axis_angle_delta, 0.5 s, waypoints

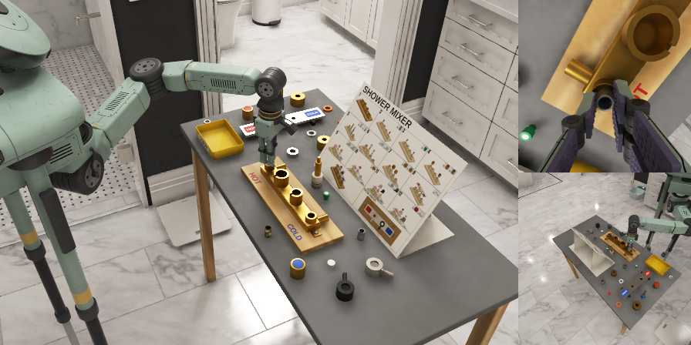R 723 -190 84, 0 0 -100, -98 -22 0, 16. Base. Camera -147 -1011 1022, 54 54 -64, 70 -71 0

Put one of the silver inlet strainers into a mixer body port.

position: 0.0 0.0 -0.4; rotation: -0.05 0.06 -1.00 0.3; gripper: 2.7
